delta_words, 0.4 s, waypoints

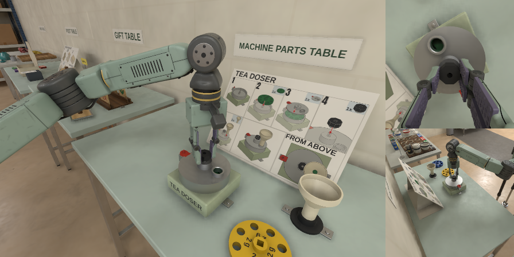R 28 301 409, 0 100 1, -96 0 -29, 31. Camera 425, -1 49 87, 100 1 0

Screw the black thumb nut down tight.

R ccw 1 open 12
